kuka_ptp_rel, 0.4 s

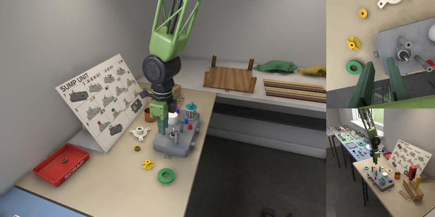R joints -6 43 119 -1 18 -15, 750 76 109, 0 0 -100, 37 -93 0, 26. Torso joints 761. Camera 387 480 546, 56 -63 -53, -75 -66 -2

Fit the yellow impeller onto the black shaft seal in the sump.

PTP_REL {A1 -5.57, A2 3.56, A3 -1.36, A4 0.05, A5 -2.20, A6 5.52}
